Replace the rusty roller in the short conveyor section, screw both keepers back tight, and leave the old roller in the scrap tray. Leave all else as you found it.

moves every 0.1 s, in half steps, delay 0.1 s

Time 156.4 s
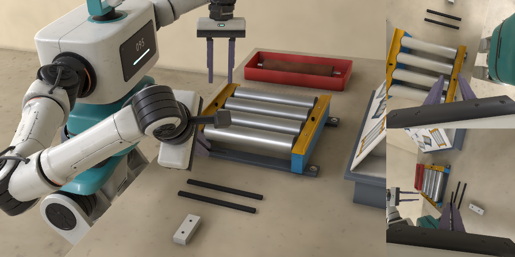C530 R499629458522571566477570432005e418617420 L512642562492598481400491499034e526598646

R543498600e555510506 L532442444474422539500
R545498600e563508509 L532442444475426545500
R545500600 L530444444477428549500e493502513
R545500602 L525454447479434550500e495502509
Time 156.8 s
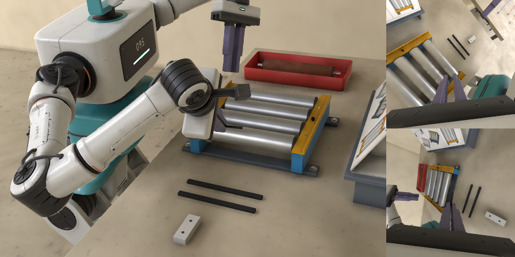C530 R509629480522571567477570432005e431619421 L519629549483587455424459450015e524598649

R543500602 L516472446481442548500e497510508
R543500600 L506500447486456540500e502514500
R545500600 L494526448491474525500
R542508594 L487536457495488513500
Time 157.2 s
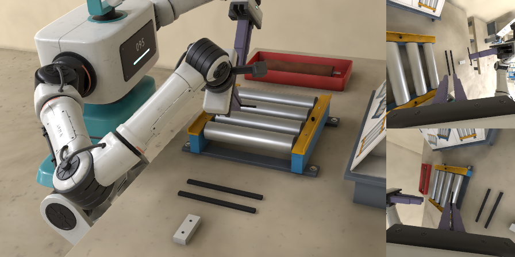C530 R517629499522571567477570432005e448620426 L523623539478575437466434433015e524599650

R537518587 L491530471
R530526569 L494518483
R519526546 L497508492
R509520525
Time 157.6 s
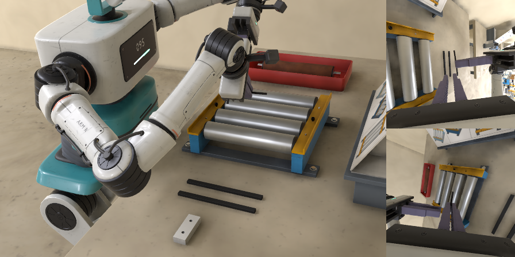C530 R527632521522571567478570433005e462621434 L520630530477571433477429433015e526602647

R503510510
hold
hold
hold
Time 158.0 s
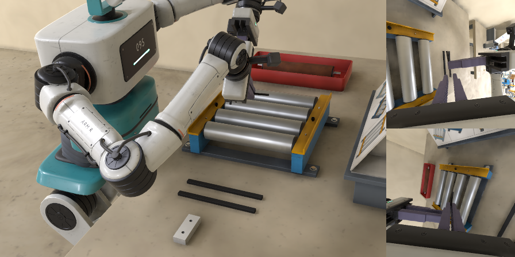C530 R528635524523571567478571433005e463623435 L520630530477571433477429433015e526602647

hold
L498502496
L497506492
L495514487
L494522481
L492526479
